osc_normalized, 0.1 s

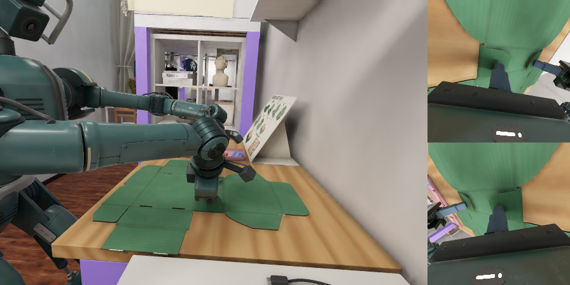R 566 -78 25, 0 58 -81, 0 -81 -58, 0. L 566 74 23, -1 -57 -82, 0 -82 57, 0. Base. Camera 590 -614 285, -3 97 -23, 100 4 5

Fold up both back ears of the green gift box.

[0.000, 0.000, 0.000, 0.000, 0.000, 0.000, 1.00, 0.000, 0.000, 0.000, 0.000, 0.000, 0.000, 1.00, 0.000, 0.000, 0.000]
